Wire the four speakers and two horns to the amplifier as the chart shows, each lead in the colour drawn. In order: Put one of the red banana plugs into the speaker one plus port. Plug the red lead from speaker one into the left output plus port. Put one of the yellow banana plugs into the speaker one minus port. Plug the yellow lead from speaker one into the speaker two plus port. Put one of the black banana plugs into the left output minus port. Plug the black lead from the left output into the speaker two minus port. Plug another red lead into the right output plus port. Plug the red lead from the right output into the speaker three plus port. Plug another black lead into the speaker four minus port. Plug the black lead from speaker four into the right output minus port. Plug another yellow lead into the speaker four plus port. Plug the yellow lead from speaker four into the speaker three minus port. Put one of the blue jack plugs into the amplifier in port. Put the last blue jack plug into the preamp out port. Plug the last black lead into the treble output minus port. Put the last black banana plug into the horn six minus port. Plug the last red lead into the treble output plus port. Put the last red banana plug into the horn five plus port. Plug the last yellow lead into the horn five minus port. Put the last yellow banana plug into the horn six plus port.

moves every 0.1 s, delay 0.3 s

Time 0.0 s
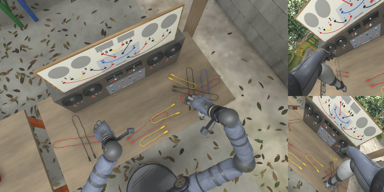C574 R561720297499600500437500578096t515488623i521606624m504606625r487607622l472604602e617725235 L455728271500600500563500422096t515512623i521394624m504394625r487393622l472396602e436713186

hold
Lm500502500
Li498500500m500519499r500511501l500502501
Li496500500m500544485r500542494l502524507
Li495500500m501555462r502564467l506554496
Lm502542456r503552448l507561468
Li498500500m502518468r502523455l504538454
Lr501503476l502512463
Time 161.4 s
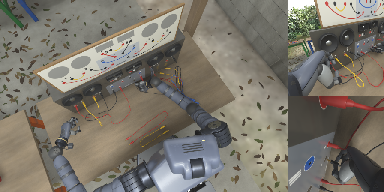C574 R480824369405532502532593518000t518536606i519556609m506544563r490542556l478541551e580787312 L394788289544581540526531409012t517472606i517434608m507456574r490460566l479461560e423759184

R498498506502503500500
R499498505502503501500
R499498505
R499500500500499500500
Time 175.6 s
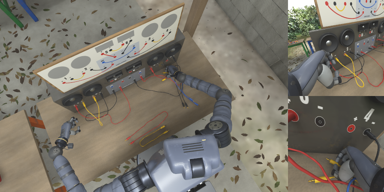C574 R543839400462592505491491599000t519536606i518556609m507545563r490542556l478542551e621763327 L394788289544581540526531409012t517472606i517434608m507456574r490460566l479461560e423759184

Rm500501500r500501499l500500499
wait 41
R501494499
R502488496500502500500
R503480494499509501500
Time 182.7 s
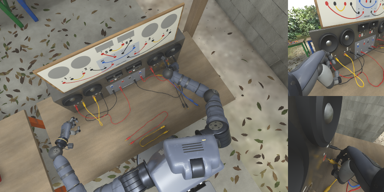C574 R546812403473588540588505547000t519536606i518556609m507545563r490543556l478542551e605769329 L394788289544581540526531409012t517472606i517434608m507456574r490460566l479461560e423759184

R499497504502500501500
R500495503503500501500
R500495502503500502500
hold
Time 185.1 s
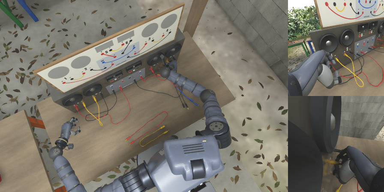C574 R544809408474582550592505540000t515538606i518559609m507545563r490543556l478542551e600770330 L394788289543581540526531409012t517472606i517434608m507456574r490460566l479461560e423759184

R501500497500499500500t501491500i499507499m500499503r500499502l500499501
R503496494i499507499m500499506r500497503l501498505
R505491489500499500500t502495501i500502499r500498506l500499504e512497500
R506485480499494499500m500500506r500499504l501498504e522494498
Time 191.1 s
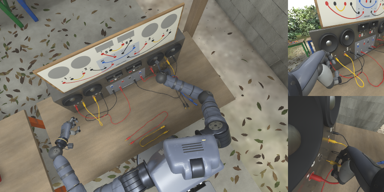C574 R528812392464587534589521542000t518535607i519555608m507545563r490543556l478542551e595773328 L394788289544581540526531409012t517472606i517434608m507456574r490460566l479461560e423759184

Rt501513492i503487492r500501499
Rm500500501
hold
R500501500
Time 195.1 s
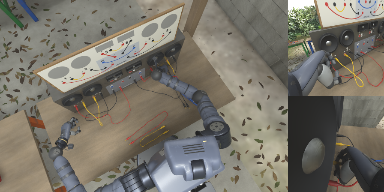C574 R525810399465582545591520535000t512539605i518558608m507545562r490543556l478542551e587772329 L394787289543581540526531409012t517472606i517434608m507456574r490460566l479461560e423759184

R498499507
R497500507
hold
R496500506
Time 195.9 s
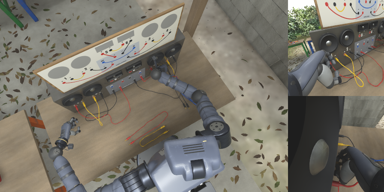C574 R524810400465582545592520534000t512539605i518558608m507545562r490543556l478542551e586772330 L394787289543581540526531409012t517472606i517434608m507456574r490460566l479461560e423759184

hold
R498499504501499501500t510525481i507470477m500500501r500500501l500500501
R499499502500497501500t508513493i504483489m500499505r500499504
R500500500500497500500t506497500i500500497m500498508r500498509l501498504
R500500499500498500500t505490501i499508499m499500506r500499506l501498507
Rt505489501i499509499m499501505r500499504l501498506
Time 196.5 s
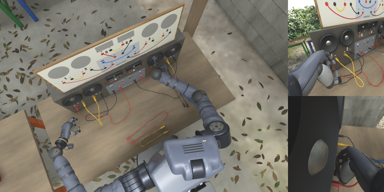C574 R524810400464582545591521536000t512538605i518558609m507545564r490543557l478542552e587772329 L394788289543581540526531409012t517472606i517434608m507456574r490460566l479461560e423759184

R501499498i499508500m500501504r500500504
R505496494500499499500t500497501i499502501m500500502l500500502e508498501
R509492489500498500500t499501500i500499500m500500502r499500505e516498501
R516488483500491500500i500498500m500499502r500499502l500500501
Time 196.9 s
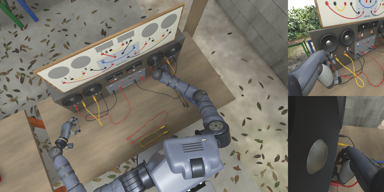C574 R524809399463582544590521537013t518528606i517566607m506544572r490541564l479539558e588772329 L394788289544581540526531409012t517472606i517434608m507456574r490460566l479461560e423759184

R522488476499481499500r500499500
R522490475498472499500r500500498
R518494477498467500500
R516497477497466501500e557478492
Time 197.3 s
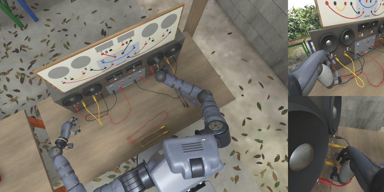C574 R531805390456583535582520554011t517528606i517566608m506543574r490540567l478539559e602772328 L394788289544581540526531409012t517472606i517434608m507456574r490460566l479461560e423759184

R514499476496465501500
R513501476495465500500
R514503476494466500500
R514503477494468500500
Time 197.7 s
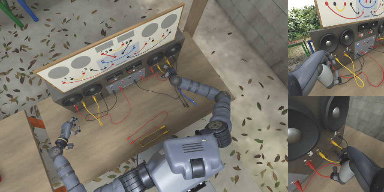C574 R537804380446583510550523583011t517529606i517566608m506543574r490540566l478539559e625763324 L394788289544581540526531409012t517472606i517434608m507456574r490460566l479461560e423759184

R513504478495469499500
R513506479496470499500
R513506480496470498500
R514507480497470498500
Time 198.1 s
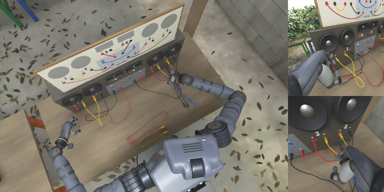C574 R544806367451583474501530595011t517529606i517566608m506543574r490540566l478539559e639752321 L394788289544581540526531409012t517472606i517434608m507456574r490460566l479461560e423759184

R515506482498471498500
R516507482499471498500
R517508483501471499500
R518509483501471500500
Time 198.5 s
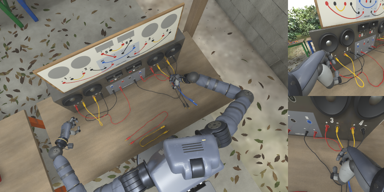C574 R550808359467583456467534588011t517529606i517566608m506543574r490540566l478539559e644746320 L394788289544581540526531409012t517472606i517434608m507456574r490460566l479461560e423759184

R520509485502471500500
R520508486503471502500
R521509487503471503500
R522509488503471504500
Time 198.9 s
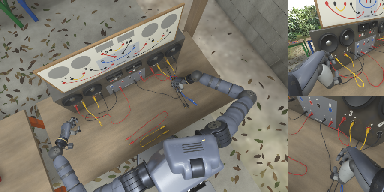C574 R559812351491585448430532564011t517529606i517566608m506543574r490540566l478539559e646744319 L394788289544581540526531409012t517472606i517434608m507456574r490460566l479461560e423759184

R523509490503470505500
R523509491503470506500
R522510492502470507500
R523510493501470508500
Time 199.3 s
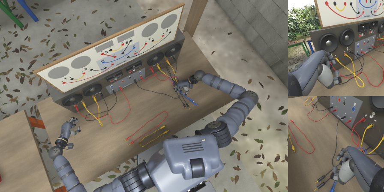C574 R570816347508587452407524529011t517529606i517566608m506543574r490540566l478539559e647744318 L394788289544581540526531409012t517472606i517434608m507456574r490460566l479461560e423759184

R523510493501470508500e495504503
R522511493500469508500
R521511494499467508500
R519511494498466507500
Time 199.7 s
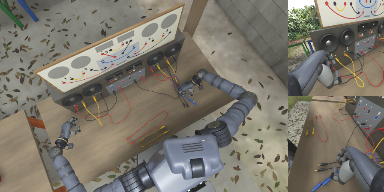C574 R579820344517589458401515492011t517529606i517566608m506543574r490540566l478539559e646746317 L394788289544581540526531409012t517472606i517434608m507456574r490460566l479461560e423759184

R517511495498466506500
R514512494498467505500
R511512494498470503500
R507512495499479502500
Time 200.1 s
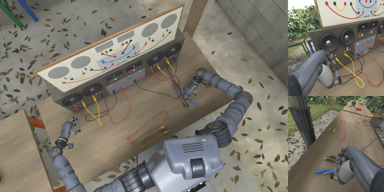C574 R587825342525591467416504446011t517529606i517566608m506543574r490540566l478539559e641751320 L394788289544581540526531409012t517472606i517434608m507456574r490460566l479461560e423759184

R504511497500489501500
R503507499500495500500
hold
R500500500
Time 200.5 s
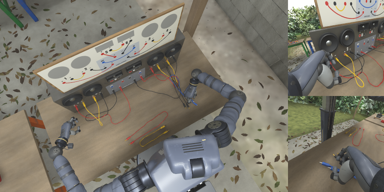C574 R591831340532591475438500421011t517529606i517566608m506543574r490540566l478539559e636755322 L394788289544581540526531409012t517472606i517434608m507456574r490460566l479461560e423759184

hold
R501501499
R506507494502500503500
R511513489504499505500
R514516487504499505500
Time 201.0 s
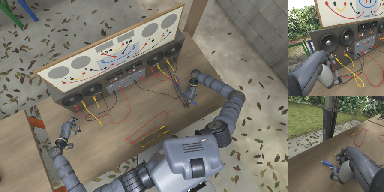C574 R591831340532591475439500421011t517529606i517566608m506543574r490540566l478539559e636756322 L394788289544581540526531409012t517472606i517434608m507456574r490460566l479461560e423759184

R512515489503500503500
R507512494502500502500
R502508498
R500506500
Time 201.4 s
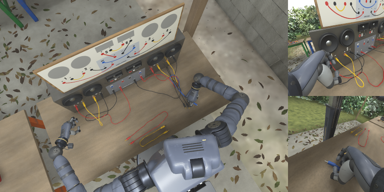C574 R597838335526594480440500420011t517529606i517566608m506543574r490540566l478539559e641754318 L394788289544581540526531409012t517472606i517434608m507456574r490460566l479461560e423759184

R499504500
hold
hold
hold
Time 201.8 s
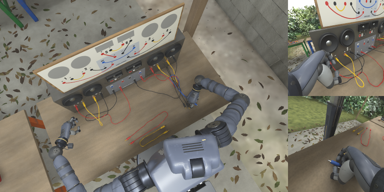C574 R597840335526595481440500420011t518528606i517566608m506543574r490540566l478539559e641755317 L394788289544581540526531409012t517472606i517434608m507456574r490460566l479461560e423759184

R500499500t500504500i500496500
Ri501495500
Rt500504500
R500499500i501495500
Rt500502500i500495500
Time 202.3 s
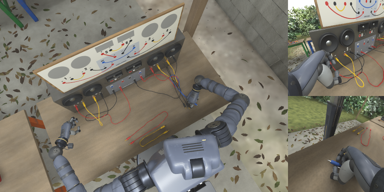C574 R597840335526595481440500420009t517530606i518564608m506543574r490540566l478539559e641755317 L394788289544581540526531409012t517472606i517434608m507456574r490460566l479461560e423759184

Rt500502500i500495500
Rt500503500i500495500
Rt501503498i501496498m500500499
Rt502513492i503487491m500500497r500500497l501500498
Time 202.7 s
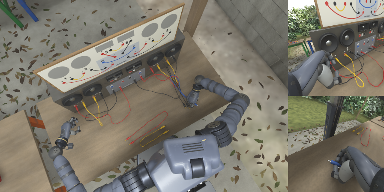C574 R597840335526595481440500420002t517533606i518558608m506543574r490540566l478539559e641755317 L394788289544581540526531409012t517472606i517434608m507456574r490460566l479461560e423759184

Rt503521486i505480484
Rt503523484i505479483m500500497r500500497l501500497
Rt503524484i506477483m500500497r500500497
R500499500t503524484m500500497r500500497l501500498
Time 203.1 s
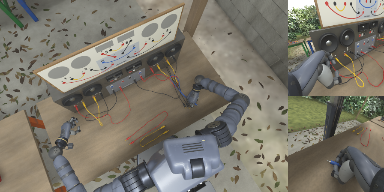C574 R597840335526595481440500420000t518535605i519556607m506543572r490540564l479539558e641755317 L394788289544581540526531409012t517472606i517434608m507456574r490460566l479461560e423759184

R499494500500502500500m500500497r500500497l500500498
R498488500500505499500i506477482m500500497r500500497l500500498
R495484500502512497500
R491483500503521495500m500500497r500501497l500501498
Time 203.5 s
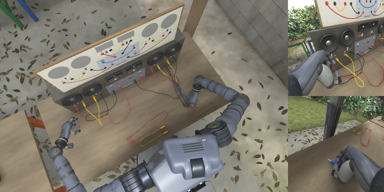C574 R596839335526595481439500421000t518536606i519556608m507543569r490540561l479539555e642754317 L394788289544581540526531409012t517472606i517434608m507456574r490460566l479461560e423759184

R487483499503528493500
R485484498503531492500e514479496
R482485498503531491500m500501498r500501498l500501498
R480486498501531490500
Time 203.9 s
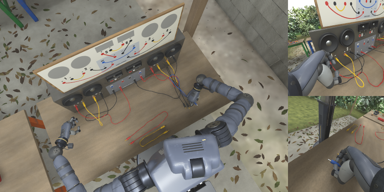C574 R593832334526594476420508441000t518536606i519556608m507543565r490541558l478540553e647748315 L394788289544581540526531409012t517472606i517434608m507456574r490460566l479461560e423759184

R479488498500530490500
R478489498499529490500i506477481m500501499r499502499
R477489497498529490500
R476489498497529491500
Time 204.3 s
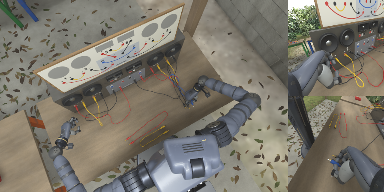C574 R586826333527591468405520477000t519536606i519556608m507544563r490541556l478541551e650742314 L394788289544581540526531409012t517472606i517434608m507456574r490460566l479461560e423759184

R475490498496528492500
R474491499495528492500
R473491500495528492500
R473490501495529493500
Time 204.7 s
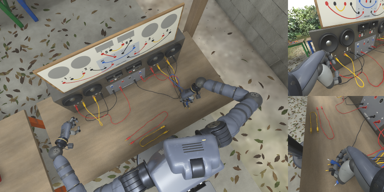C574 R575821332522586454407533517000t519536606i519556608m507545563r490543556l478541551e650742315 L394788289544581540526531409012t517472606i517434608m507456574r490460566l479461560e423759184

R472491501494529494500
R472491502494529495500
R471491504494530496500
R471491506495530496500
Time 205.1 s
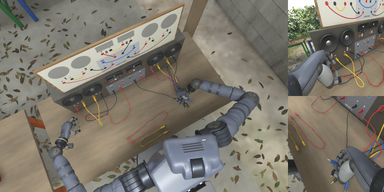C574 R563817332509580441426545549000t519536606i519556608m507545563r490543556l478541551e647745317 L394788289544581540526531409012t517472606i517434608m507456574r490460566l479461560e423759184

R470492508495530497500
R470492508496530498500
R470492510496531498500e484513507
R470493512496531498500e481515508
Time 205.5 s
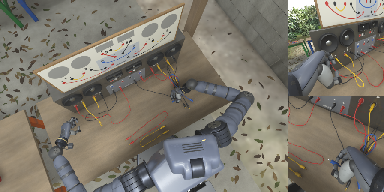C574 R550813333486575435456554572000t519536606i519556608m507545563r490543556l478541551e642751319 L394788289544581540526531409012t517472606i517434608m507456574r490460566l479461560e423759184

R470493514497531499500e479516508
R470493515497531499500e476519507
R470494516497532499500
R470495518497533499500
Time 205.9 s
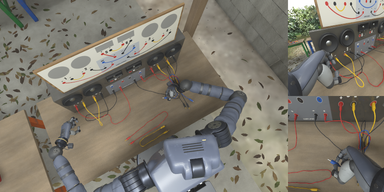C574 R534809339457571445497560580000t519536606i519556608m507545563r490543556l478541551e634757323 L394788289544581540526531409012t517472606i517434608m507456574r490460566l479461560e423759184

R470495519497533500500
R470496519497533501500
R471497521497534501500
R471497522497534502500
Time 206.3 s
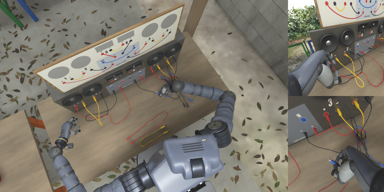C574 R522807347438570464530563572000t519536606i519556608m507545563r490543556l478541551e620766325 L394788289543581540526531409012t517472606i517434608m507456574r490460566l479461560e423759184

R469498523497532504500e456512503
R467500527497530504500e455508503
R468502531498520503500e457502505
R471502531500510502500e463497507
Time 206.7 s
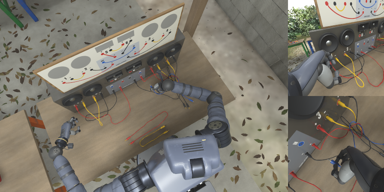C574 R507805359425566499560568542000t519536606i519556608m507545563r490543556l478541551e602773326 L394788289543581540526531409012t517472606i517434608m507456574r490460566l479461560e423759184

R480502525
R489501516
R496500508500500500500t502523484i506477480l500501500
hold
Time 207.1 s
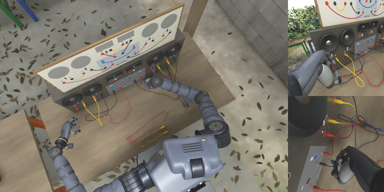C574 R494806372424564513565571529000t519536606i519556608m507545563r490543556l478541551e587773329 L394788289544581540526531409012t517472606i517434608m507456574r490460566l479461560e423759184

hold
hold
hold
hold
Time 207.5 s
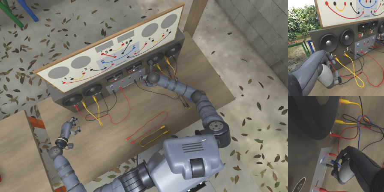C574 R493806374424564513565571529000t518536606i519556608m507545563r489543556l478542551e585772329 L394788289544581540526531409012t517472606i517434608m507456574r490460566l479461560e423759184

R500499502502498501500
R499498504503496502500
R498498505
R497499505501499501500
R497500505
